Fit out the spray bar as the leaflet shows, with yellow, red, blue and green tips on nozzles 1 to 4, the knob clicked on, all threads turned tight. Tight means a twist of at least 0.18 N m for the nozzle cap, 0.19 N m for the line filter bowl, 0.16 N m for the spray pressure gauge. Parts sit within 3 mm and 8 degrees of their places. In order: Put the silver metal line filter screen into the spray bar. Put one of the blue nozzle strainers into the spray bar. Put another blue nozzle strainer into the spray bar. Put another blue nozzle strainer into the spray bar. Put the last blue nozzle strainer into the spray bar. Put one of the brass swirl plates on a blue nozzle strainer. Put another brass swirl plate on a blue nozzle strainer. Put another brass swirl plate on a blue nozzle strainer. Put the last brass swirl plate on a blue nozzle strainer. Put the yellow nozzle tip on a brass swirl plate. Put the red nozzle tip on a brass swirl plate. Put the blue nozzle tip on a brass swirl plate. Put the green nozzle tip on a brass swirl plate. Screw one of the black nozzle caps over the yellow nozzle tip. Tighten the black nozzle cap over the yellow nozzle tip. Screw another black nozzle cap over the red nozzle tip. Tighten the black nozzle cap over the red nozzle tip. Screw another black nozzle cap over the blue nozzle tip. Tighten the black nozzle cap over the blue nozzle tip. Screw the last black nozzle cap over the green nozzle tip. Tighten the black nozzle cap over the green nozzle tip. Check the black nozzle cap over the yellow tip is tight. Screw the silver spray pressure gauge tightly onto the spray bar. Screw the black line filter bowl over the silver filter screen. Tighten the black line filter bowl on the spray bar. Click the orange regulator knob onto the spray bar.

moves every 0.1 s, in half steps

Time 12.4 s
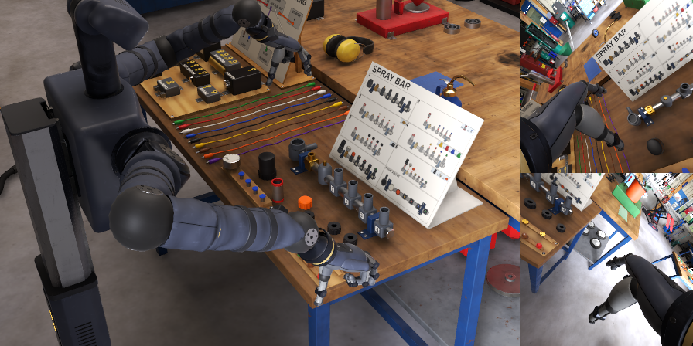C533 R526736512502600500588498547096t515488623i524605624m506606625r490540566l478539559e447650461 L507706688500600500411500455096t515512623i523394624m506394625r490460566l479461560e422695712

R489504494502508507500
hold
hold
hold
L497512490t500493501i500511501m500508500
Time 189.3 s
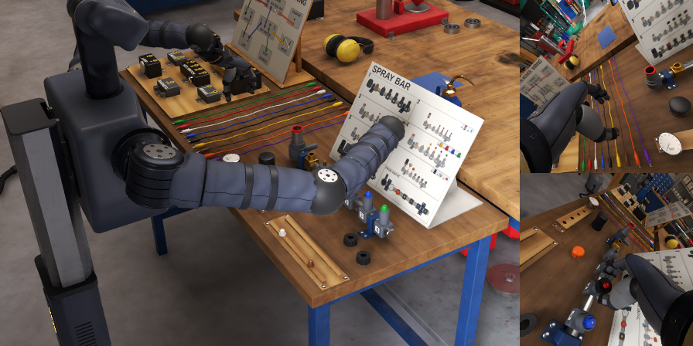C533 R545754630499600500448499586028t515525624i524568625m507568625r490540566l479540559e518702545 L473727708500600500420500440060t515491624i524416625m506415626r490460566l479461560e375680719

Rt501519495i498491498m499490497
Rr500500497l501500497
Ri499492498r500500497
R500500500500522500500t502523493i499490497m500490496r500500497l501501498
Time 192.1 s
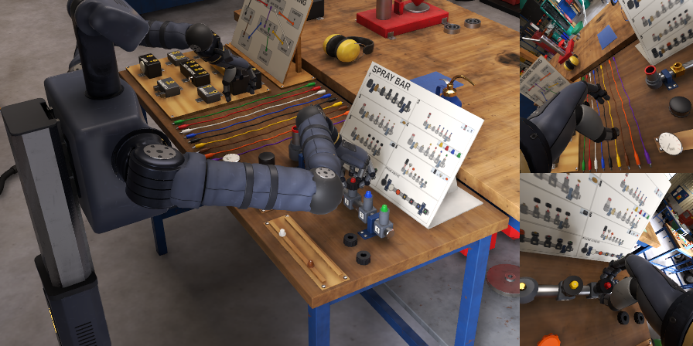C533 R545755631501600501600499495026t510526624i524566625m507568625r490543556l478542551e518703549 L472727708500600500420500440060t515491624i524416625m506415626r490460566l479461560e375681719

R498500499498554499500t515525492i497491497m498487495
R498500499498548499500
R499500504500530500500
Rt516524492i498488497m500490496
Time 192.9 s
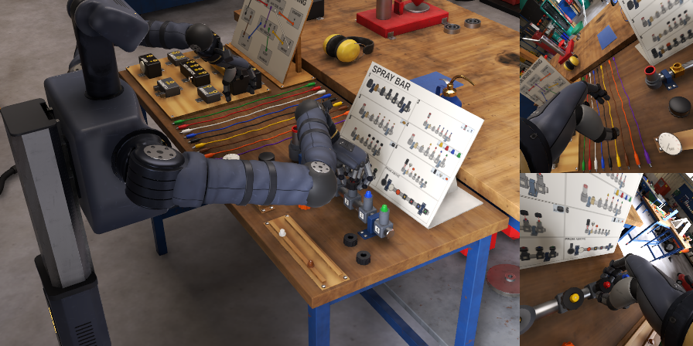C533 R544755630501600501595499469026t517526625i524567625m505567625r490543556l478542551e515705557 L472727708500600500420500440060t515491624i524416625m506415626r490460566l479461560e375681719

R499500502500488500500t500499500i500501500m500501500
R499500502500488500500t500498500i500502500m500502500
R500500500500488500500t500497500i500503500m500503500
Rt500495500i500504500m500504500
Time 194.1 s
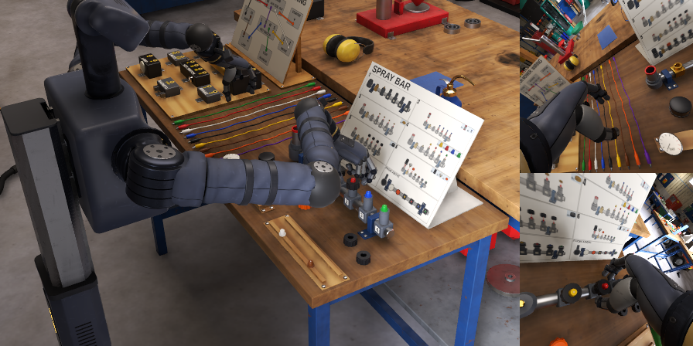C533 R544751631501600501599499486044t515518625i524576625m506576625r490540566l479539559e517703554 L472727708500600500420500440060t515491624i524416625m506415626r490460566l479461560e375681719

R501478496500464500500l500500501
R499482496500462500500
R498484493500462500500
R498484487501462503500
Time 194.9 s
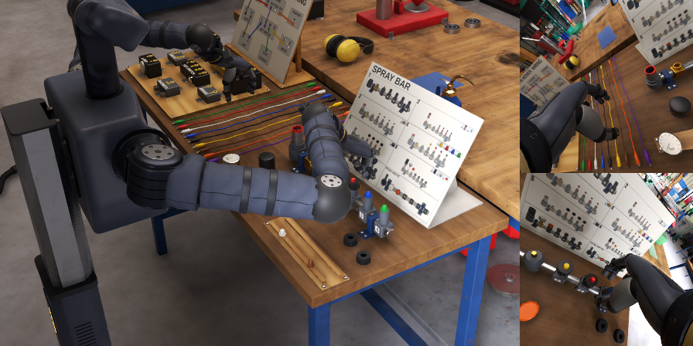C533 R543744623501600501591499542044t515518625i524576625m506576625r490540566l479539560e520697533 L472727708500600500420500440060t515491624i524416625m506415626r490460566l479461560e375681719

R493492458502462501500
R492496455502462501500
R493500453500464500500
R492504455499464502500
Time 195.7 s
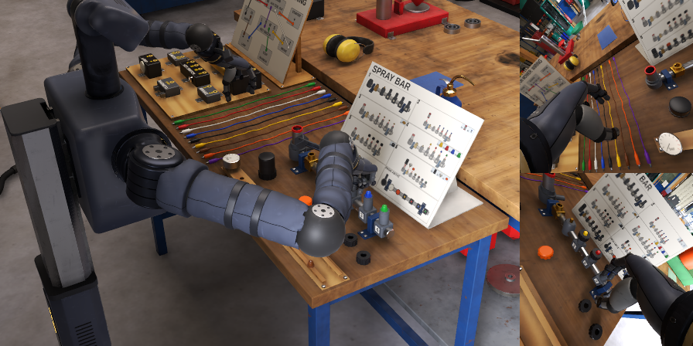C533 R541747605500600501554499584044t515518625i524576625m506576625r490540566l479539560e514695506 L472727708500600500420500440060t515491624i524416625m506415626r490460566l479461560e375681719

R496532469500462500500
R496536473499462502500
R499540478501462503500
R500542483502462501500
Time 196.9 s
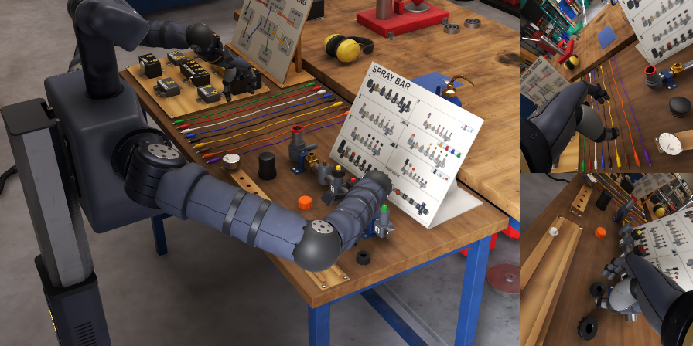C533 R540767598499600501480499598044t515518625i524576625m506576625r490540566l479539560e512704506 L473727708500600500420500440060t515491624i524416625m506415626r490460566l479461560e375681719

R498500499
hold
hold
hold
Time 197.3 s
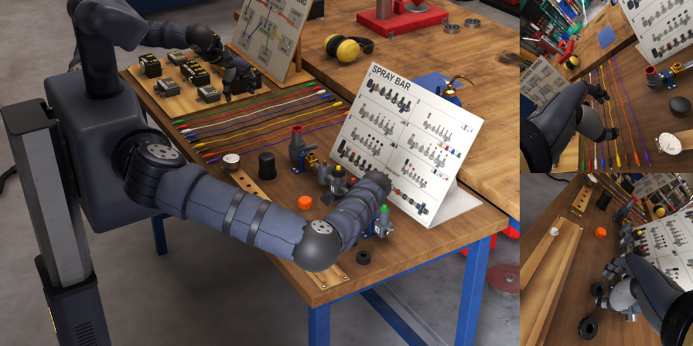C533 R540767598499600501480499598044t515518625i524576625m506576625r490540566l479539560e512704506 L472727708500600500420500440060t515491624i524416625m506415626r490460566l479461560e375681719

R503512499498500499500
R503524497
R501528498
R500524500499500497500
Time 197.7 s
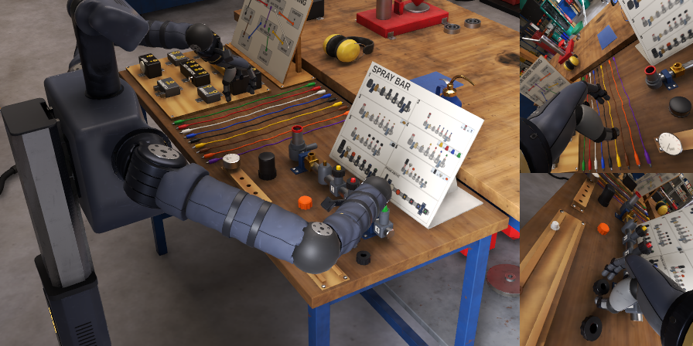C533 R540772597499600500480500598044t515518625i524576625m506576625r490540566l479539560e512705507 L472727708500600500420500440060t515491624i524416625m506415626r490460566l479461560e375681719

R500516500e502498505
hold
hold
Rt500505500i500496500m500496500
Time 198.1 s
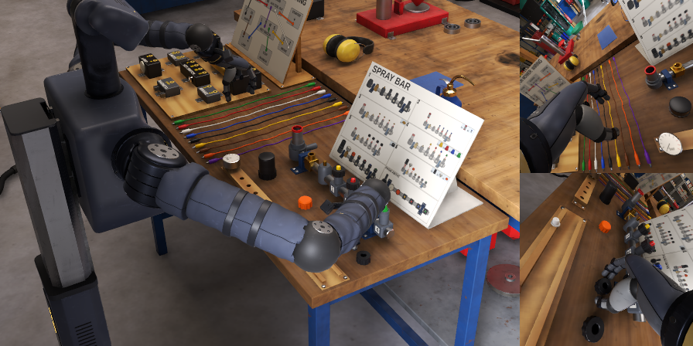C533 R540773597500600499480501598044t515518625i524576625m506576625r490540566l479539560e512705507 L472727708500600500420500440060t515491624i524416625m506415626r490460566l479461560e375680719

Rm500495500
Rt500505500i500496500m500495500
Rt500505500i500496500m500495500
Rt500505500i500496500m500495500
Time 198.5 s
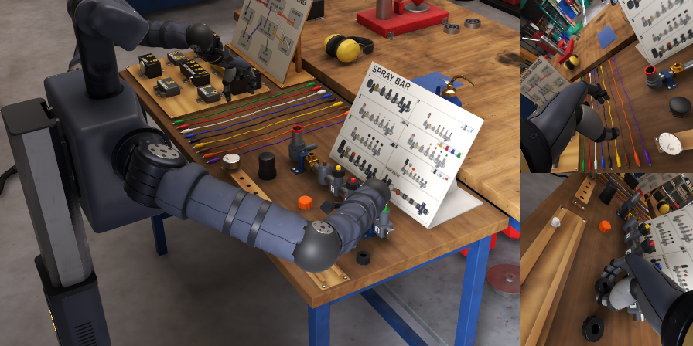C533 R540773597500600499480501598031t515524625i524570625m506569625r490540566l479539560e512705507 L472727708500600500420500440060t515491624i524416625m506415626r490460566l479461560e375680719

Rt500505500i500496500m500495500
Rt499500500i500496500m501500500
Rt500504499i499500500m500499499
Rt500509498i499499500m500497499r500500498l500500498
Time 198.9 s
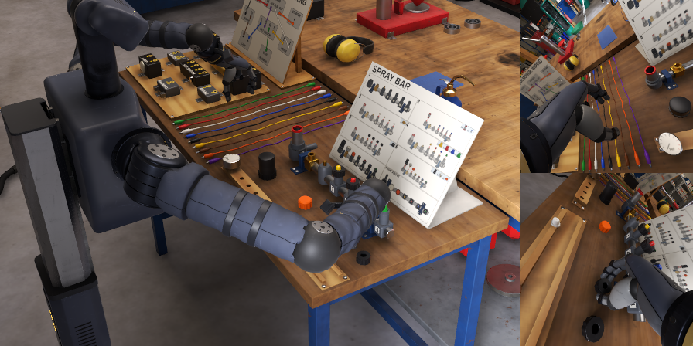C533 R540773597500600499480501598029t515525625i524569625m506569625r490540566l479539559e512705507 L472727708500600500420500440060t515491624i524416625m506415626r490460566l479461560e375680719

Rm500496499r500500497l501500497
Rt500506498i500497499r500500497
R500500500r500500497l501501497
Rr500500497
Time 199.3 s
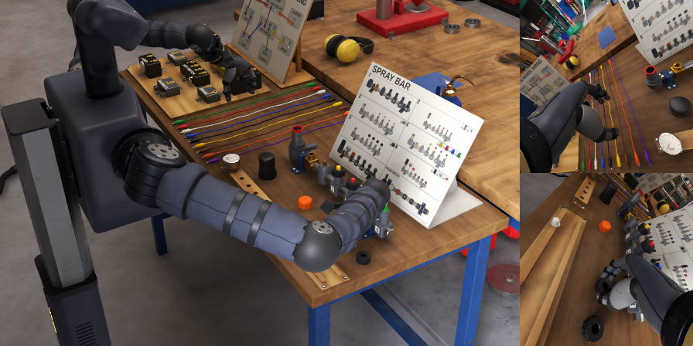C533 R540773597500600500480500598028t515526624i524569625m506568625r490540562l479540556e512705507 L472727708500600500420500440060t515491624i524416625m506415626r490460566l479461560e375680719

Rt501507499r500500497l500500498
Rr500501498l500500498
R500496500500498500500r500501498l500501498
R500478500500492500500
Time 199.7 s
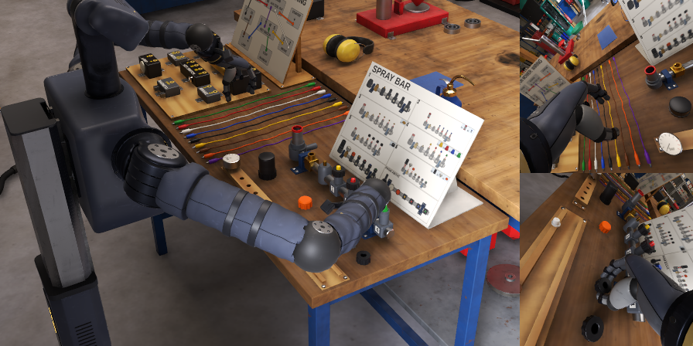C533 R540773597500600499479501598028t516526624i524569625m506568625r490541559l479540553e512705507 L472727708500600500420500440060t515491624i524416625m506415626r490460566l479461560e375680719

R501454503500486500500r500501498l500501499
R504426506500484500500
R507410511499482502500r500501499
R517406525500482500500t500508498m500496498r500501499l500500499
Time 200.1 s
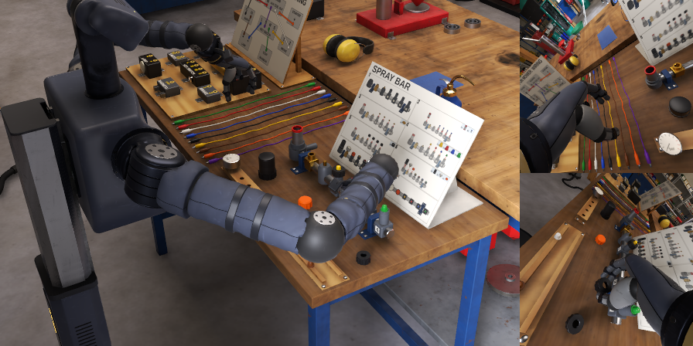C533 R541756599500600500466500594028t516526624i524569625m506568625r490542558l478541552e514700509 L472727708500600500420500440060t515491624i524416625m506415626r490460566l479461560e375680719

R526414536500482500500i499496499m500495498e525466551
R537434553499482502500r499501499
R546458564499482502500r499501499
R541488559500482500500
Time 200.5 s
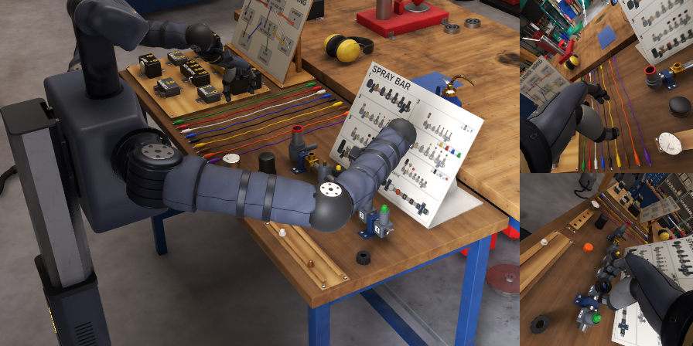C533 R549744611499600500454500589027t516526624i524569625m506568625r490543557l478541551e519695524 L472727708500600500420500440060t515491624i524416625m506415626r490460566l479461560e375680719

R531512545501484498500
R518528523
R504532506
R501522498500500500500
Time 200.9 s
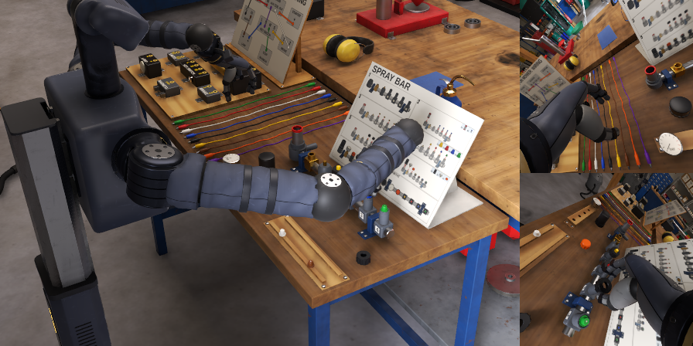C533 R553749615500600500449500586027t516526624i524569625m506568625r490543556l478541551e520697535 L472727708500600500420500440060t515491624i524416625m506415626r490460566l479461560e375680719

hold
hold
hold
hold
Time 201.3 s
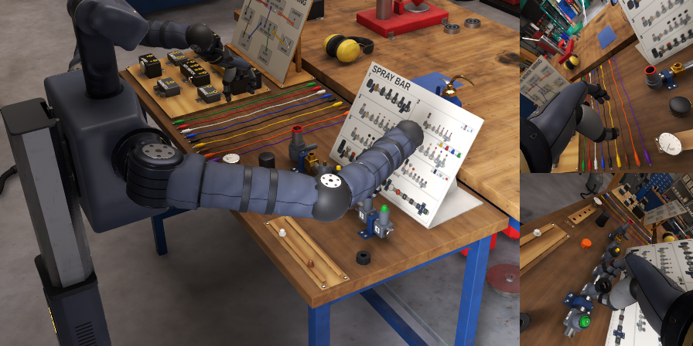C533 R553750615499600500449500586027t516526624i524569625m506568625r490543556l478541551e520698535 L472727708500600500420500440060t515491624i524416625m506415626r490460566l479461560e375680719

hold
hold
R501504498
R499510497
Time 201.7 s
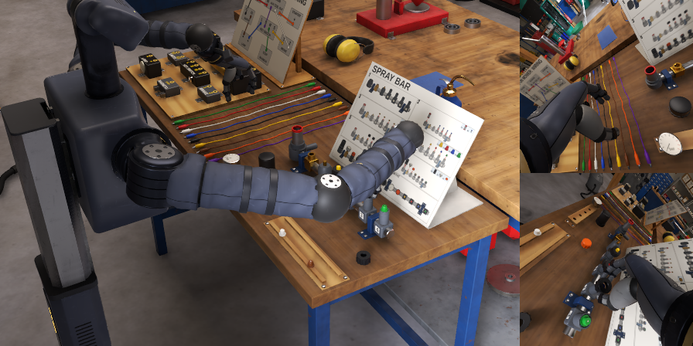C533 R553750615500600500449500586027t516526624i524569625m506568625r490543556l478541551e520698535 L472727708500600500420500440060t515491624i524416625m506415626r490460566l479461560e375680719

R499512497
R501512498
R500510500501500498500
R500508500
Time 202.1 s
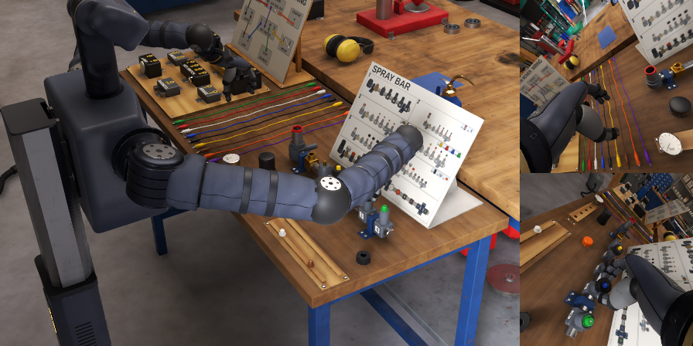C533 R553753615500600500449500586027t516526624i524569625m506568625r490543556l478541551e519699535 L472727708500600500420500440060t515491624i524416625m506415626r490460566l479461560e375680719

R500506500
R501506498
R501508498
hold
R500500500
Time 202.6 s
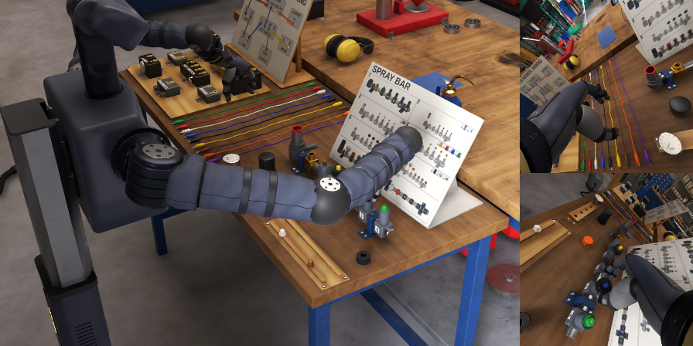C533 R553753615501600500449500586027t516526624i524569625m506568625r490543556l478541551e519700535 L472727708500600500420500440060t515491624i524416625m506415626r490460566l479461560e375680719

hold
hold
hold
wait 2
R501502498498542499500
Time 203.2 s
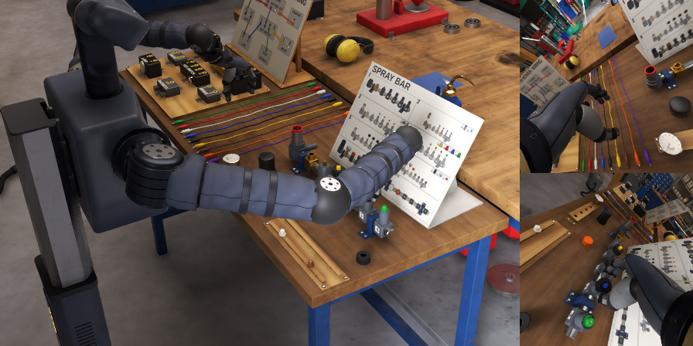C533 R553753615500600500449500586027t516526624i524569625m506568625r490543556l478541551e519700535 L472727708500600500420500440060t515491624i524416625m506415626r490460566l479461560e375680719

R501502498498584499500t500513497i500495499m499494498
R499502497502592501500t500517496i500493499m499493498
R501502498502584501500t501517496e494478443
R501502498500578500500m500492498
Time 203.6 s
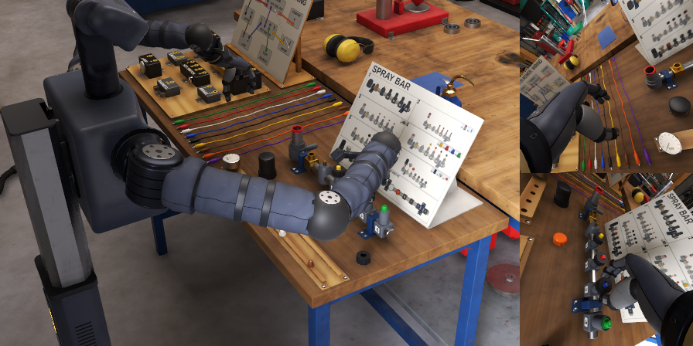C533 R552753615500600499508501600026t515527624i525569625m506568625r490543556l478541551e518697521 L472727708500600500420500440060t515491624i524416625m506415626r490460566l479461560e375681719

R500502500500576500500e496490475
R500502500500576500500m500491497r500500499l500501499
R500502500500576500500
R502502501500582500500
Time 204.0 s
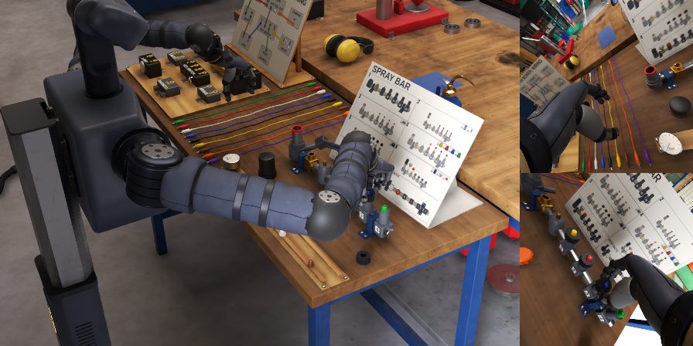C533 R552753615500600499560501580026t515527624i525568625m506568625r490543556l478542551e518696518 L472727708500600500420500440060t515491624i524416625m506415626r490460566l479461560e375680719

R502502501500590500500
R502502501500598500500e508510551
R503502499500606500500
R503502499498612499500
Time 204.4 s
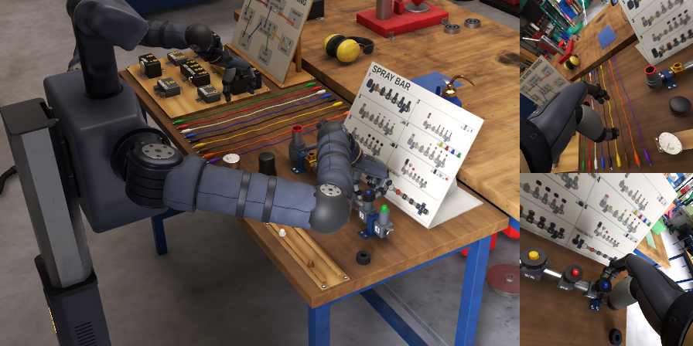C533 R552753615499600501598501522026t515527624i525568625m506567625r490543556l478542551e519699528 L472727708500600500420500440060t515491624i524416625m506415626r490460566l479461560e375680719

R503502499498614499500
R504502499497614501500e493516607
R503502499497614501500
R503502499497586501500t501509498i499497499m500497499e488500583
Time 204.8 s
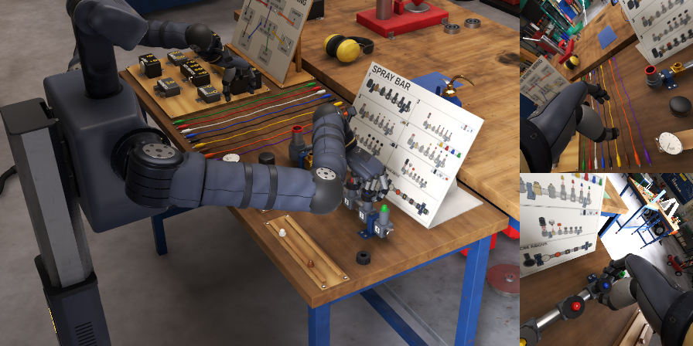C533 R552753615500600501582501442026t514526625i525567625m506567625r490543556l478542551e517703550 L472727708500600500420500440060t515491624i524416625m506415626r490460566l479461560e375680719

R502502501t501500500i500501500m500501500
R502502501497480501500t501499500i500502500m500502500
R503502499500428500500t502498500i500503500m500502500
R501500498500398500500t501498500i500503500m500502500e515480406
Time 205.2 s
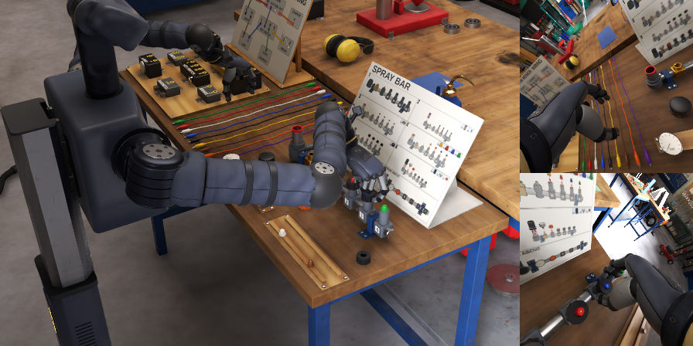C533 R553753616500600500586500448031t515523625i525569625m506569625r490543556l478542550e518702549 L472727708500600500420500440060t515491624i524416625m506415626r490460566l479461560e375681719

R499500497499390502500
R498500499499388502500
R498500499499386502500e497482404
R498500499502392501500i500499500
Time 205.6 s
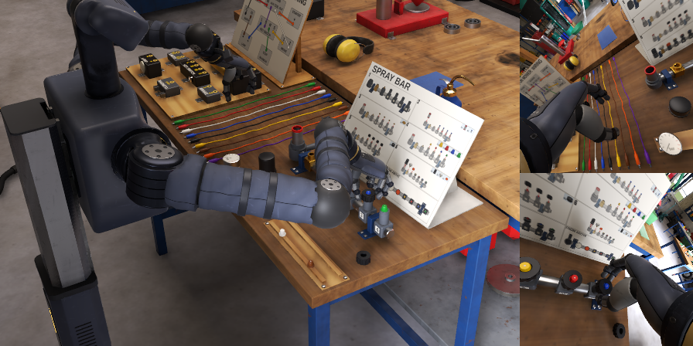C533 R553754615499600499596501528034t516522625i525571625m506571625r490543556l478542550e519698528 L472727708500600500420500440060t515491624i524416625m506415626r490460566l479461560e375680719

R500498500502402501500t499500500r500499501l500499501e494476437
R500500500502408501500r500499502
R500498500502416501500i500501500r500498506l501498505e498482476
R502498501501424503500i499501500r500499504l501499503
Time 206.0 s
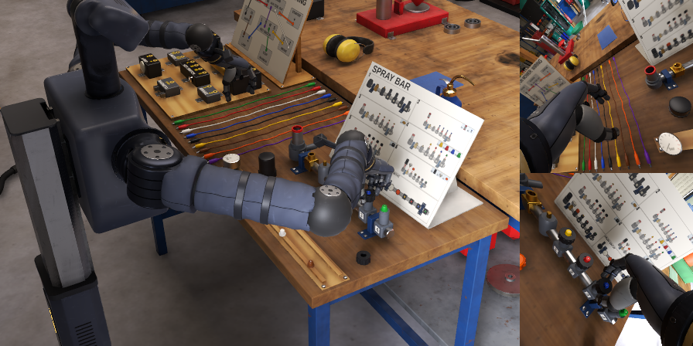C533 R552754615500600498556501583034t515522625i525571625m506571625r490541558l478541553e519693519 L472727708500600500420500440060t515491624i524416625m506415626r490460566l479461560e375680719

R503496499502428501500m501501500l501499505
R502498501502426501500r500500502l501499504
R502500501502426501500l501499504
R499498502502428501500t500505499i500498500m500497500r500499505e500536536
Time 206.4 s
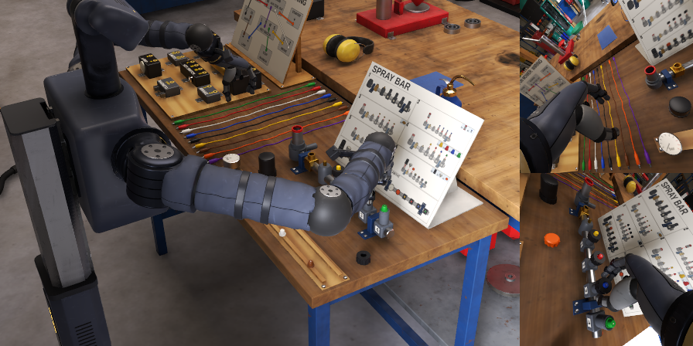C533 R553753615500600499512501599035t515522625i524571625m507571625r490541562l479539558e519696521 L472727708500600500420500440060t515491624i524416625m506415626r490460566l479461560e375680719

R499498502502454501500t500506499i500496500m500496500
Rt500505500m500496500l500500501
R500498500500502500500t500499500i500496500m500496500
R500500500500508500500i500501500m500498500
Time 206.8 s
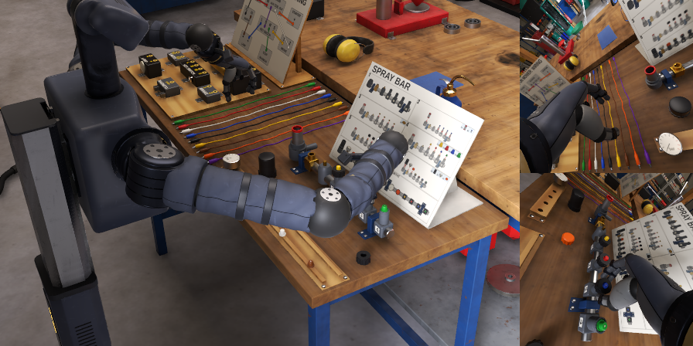C533 R553753615500600500486500599030t515523625i524568625m507568625r490540566l479539560e519699525 L472727708500600500420500440060t515491624i524416625m506415626r490460566l479461560e375680719

R500502500500532500500t501507498i500498499m500498499r500500499l500500499
R501502498498560499500t501515497i499495499m499495498r500500497l501500497
R499500497500574500500t502520495i499492498m499493497
R498498499501576498500t503518496r500500497l501501497
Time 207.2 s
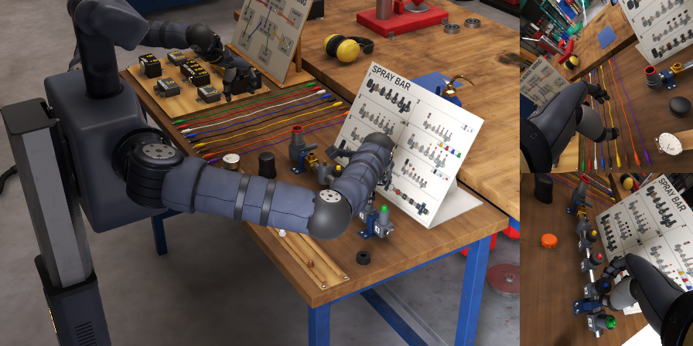C533 R553754615500600499516501599027t514525624i524568625m506567625r490540564l479539558e518696519 L473727708500600500420500440060t515491624i524416625m506415626r490460566l479461560e375680719

R499500502500576500500i499491498m500492497r500500497e499496491
R499500502500576500500r500500497l501500498
R499498502500584500500r500500497l500500498
R499500502500590500500m500493498l500500498
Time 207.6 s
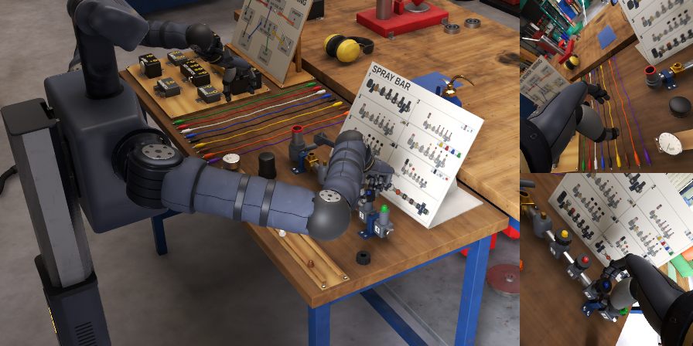C533 R553754615499600499573501569026t514526624i524567625m506567625r490540560l479540555e518697520 L473727708500600500420500440060t515491624i524416625m506415626r490460566l479461560e375681719

R501500503500598500500r500501497l500500498
R501500503500606500500e507516578
R501500503498612499500l500501498
R501500503498614499500
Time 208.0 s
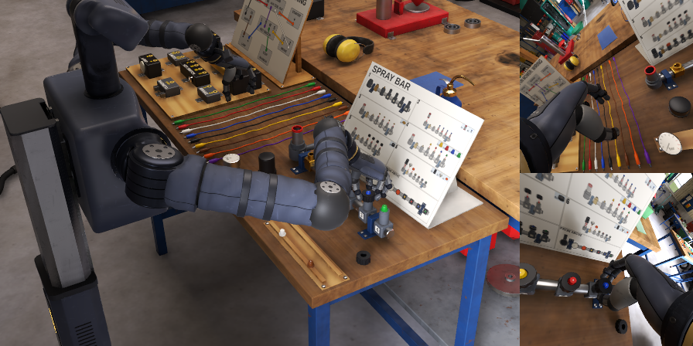C533 R553754615499600501600501499026t513525624i524566625m506566625r490540558l479540552e519701534 L472726708500600500420500440060t515491624i524416625m506415626r490460566l479461560e375680719

R501500503498614499500t505518495i498493498r500501499e492516609
R501500503497614501500t506517496
R501498503497582501500t503508498i499497499m500497499e487500580
Rt501500500i501500500m501500500r500499501
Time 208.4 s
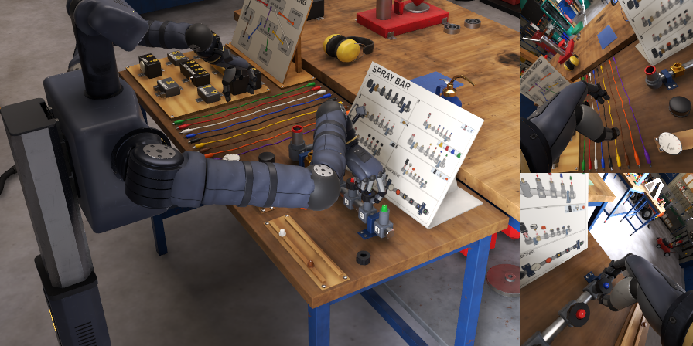C533 R553754615500600501573501431027t512525624i523567625m506567625r490541557l478541551e517703554 L472727708500600500420500440060t515491624i524416625m506415626r490460566l479461560e375680719

R502500501500476500500t500498500i501501500m500501500
R500500500500424500500t500497500i501503500m500502500e515486433
R499500497499396502500i500503500m500502499
R499500497497388501500t500498500e511476400
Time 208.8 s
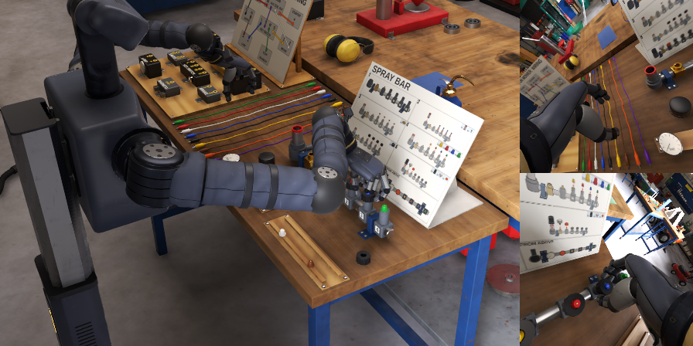C533 R553753616500600501595500468033t512522624i524569625m506569625r490540558l478541551e519701543 L472727708500600500420500440060t515491624i524416625m506415626r490460566l479461560e375680719

R499500497499388502500t500499500m500501500
R498500499499388502500
R498500499500392500500m500501500r500500501l500500501e493484417
R499500497502402501500t501501500r500500502l500500503e495474441
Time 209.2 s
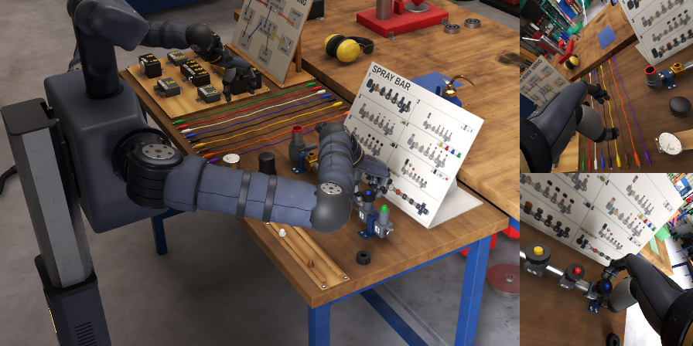C533 R553754616500600499588501548034t512521624i524570625m506570625r490540558l478541552e519697524 L472727708500600500420500440060t515491624i524416625m506415626r490460566l479461560e375681719

R501500498501410503500t502501500i500501500m500501500r500501504l500499503
R503500499501418503500r500500504l501499505
R503500499502424501500r500499503l501499504
R503498499502426501500r500499503l500499504
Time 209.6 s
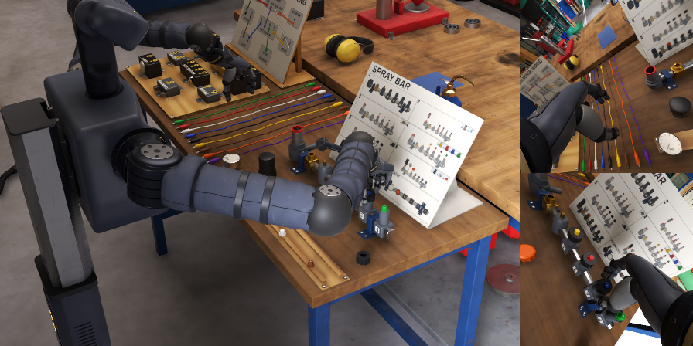C533 R553754615500600499543501590035t514522624i524571625m506571625r491540563l479539557e518694518 L472727708500600500420500440060t515491624i524416625m506415626r490460566l479461560e375680719

R502500501502428501500l500500502
R500500500502426501500t501501500r500500502
R499500502502430501500t501504500i500497500m500496500r499501502l500500501
R499500502502460501500t501505500i500496500
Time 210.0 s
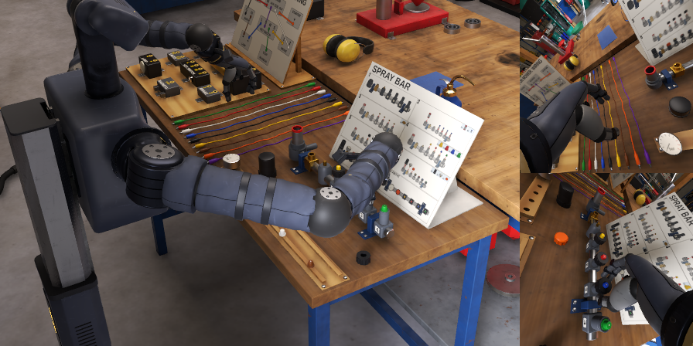C533 R553754615500600500492500600033t515523624i524570625m506570625r490540565l479539559e519698523 L472727708500600500420500440060t515491624i524416625m506415626r490460566l479461560e375680719

R499500502500490500500t500505500i500496500m500496500
Rt500499500i500496500m500496500
Rt500499500i499500500m500496500
R500500500t500506499i499499500m500499500
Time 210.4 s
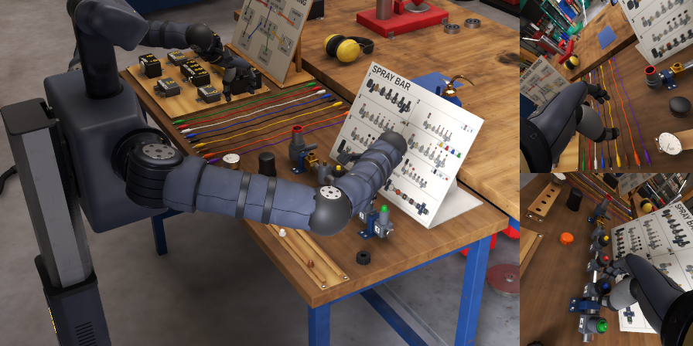C533 R553754616500600500487500599030t515522625i524567625m506566625r490540566l478539560e519698525 L472727708500600500420500440060t515491624i524416625m506415626r490460566l479461560e375680719

Rt501514497i499496499m500497498r500500497l501500498
R499500497500506500500t502520495i499492498m500494497
R501500498500534500500r500500497l501501497
R500500500498562499500i499491498m500492498r500500497
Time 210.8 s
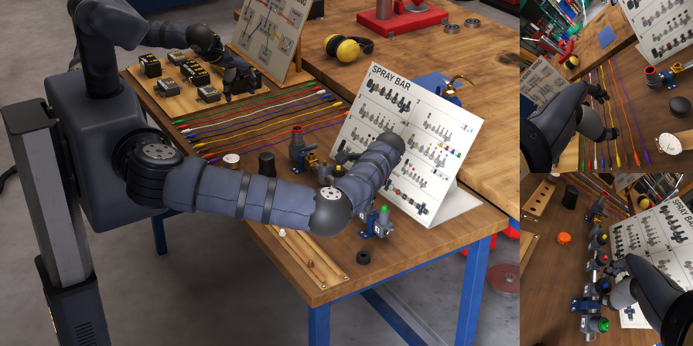C533 R553754615500600499498501600026t515525624i524567625m506566625r490540563l479539557e519697522 L473727708500600500420500440060t515491624i524416625m506415626r490460566l479461560e375680719

R498500499500574500500l501500498
R498500499500574500500r500500497l500500498e496492480
R499500502500572500500m499492497l500500498
R499500502500574500500r500501497l500500498
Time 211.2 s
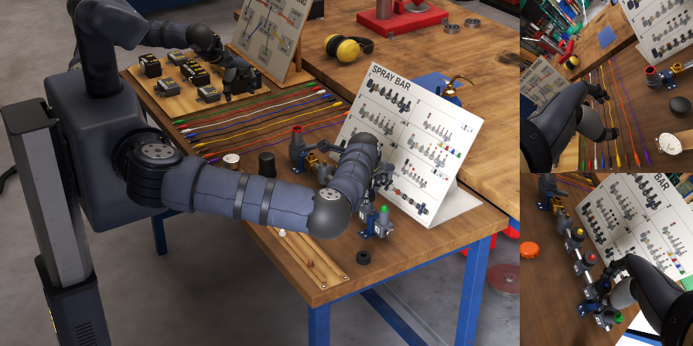C533 R553754615500600499549501587026t514525624i524567625m506566625r490540560l479540555e518695518 L473727708500600500420500440060t515491624i524416625m506415626r490460566l479461560e375680719

R497500501500582500500
R499500502500590500500t503518495m500493497r500501497l500501498
R499500502500598500500e509512560
R499500502498606499500
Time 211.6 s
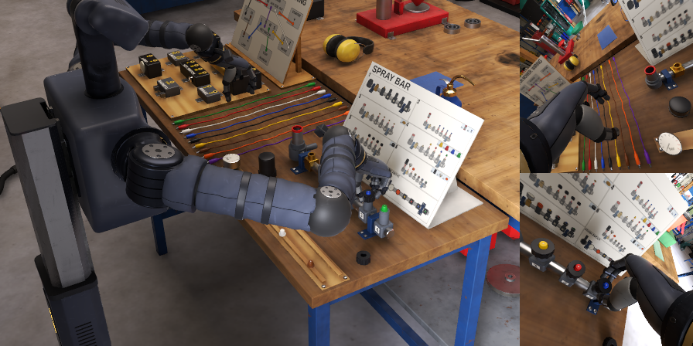C533 R553754615499600501592501539026t514525624i524567625m506566625r490541557l478541552e519697525 L472727708500600500420500440060t515491624i524416625m506415626r490460566l479461560e375680719

R501500503498612499500r500501499l500501499e505514595
R501500503498614499500
R501498503497614501500
R501500503497614501500t505518496i499493498r500501500e484510607
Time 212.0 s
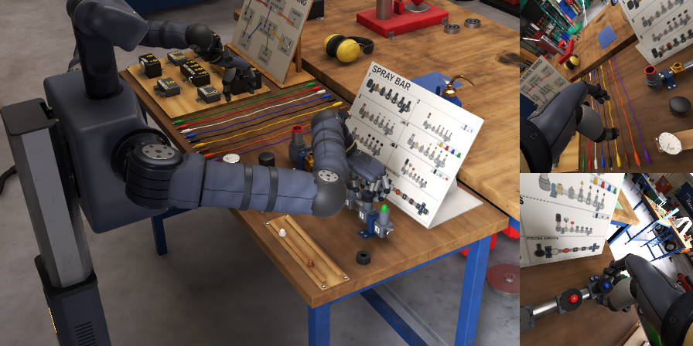C533 R553754615500600501591501459026t513525624i524566625m506566625r490542556l478542551e519701545 L472727708500600500420500440060t515491624i524416625m506415626r490460566l479461560e375681719

R499500502497582501500t503509498i499497499m500497499
R499498502498532499500t501500500i500501500m500501500r500499500
R502500501500476500500t500498500i500501500m500501500r500499500e506488481
R502500501499424502500t501497500i500502500m500502500
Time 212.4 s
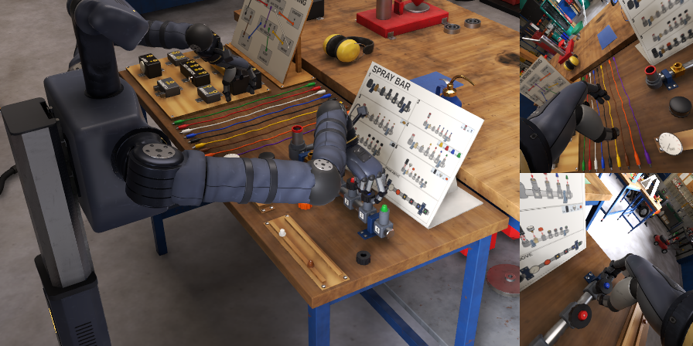C533 R553754615501600501576500436030t513523624i523568625m506568625r490542556l478542551e518701552 L472727708500600500420500440060t515491624i524416625m506415626r490460566l479461560e375680719

R500500500499396502500t501498500i500502500
R499500497499390502500e509484400
R499500497500388500500i500502500m500501500l500500501
R498498499500388500500e497480404
